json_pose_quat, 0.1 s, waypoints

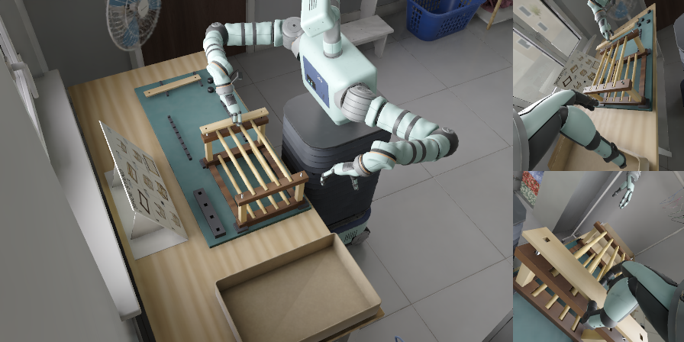R 455 3 202, 1 0 -100, 1 100 0, 18, tips 14 18 91, 14 59 92, 5 37 53. L 299 463 281, 0 0 -100, -76 64 0, 81, tips 13 10 103, 18 -89 104, 3 -90 105. Base. Camera 962 1222 1489, -28 -58 -76, -90 43 1
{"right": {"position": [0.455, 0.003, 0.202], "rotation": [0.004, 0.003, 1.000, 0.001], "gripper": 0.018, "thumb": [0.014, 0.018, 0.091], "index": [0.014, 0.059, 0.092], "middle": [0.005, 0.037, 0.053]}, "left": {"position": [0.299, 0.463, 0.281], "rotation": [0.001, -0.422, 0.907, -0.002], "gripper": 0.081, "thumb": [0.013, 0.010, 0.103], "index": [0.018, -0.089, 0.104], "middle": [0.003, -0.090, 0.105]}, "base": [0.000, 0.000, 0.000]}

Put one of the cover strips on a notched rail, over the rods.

{"right": {"position": [0.454, 0.001, 0.196], "gripper": 0.003, "thumb": [0.014, 0.026, 0.088], "index": [0.015, 0.050, 0.088], "middle": [0.005, 0.038, 0.053]}, "left": {"rotation": [0.002, -0.425, 0.905, -0.001]}, "base": [0.000, -0.001, 0.000]}
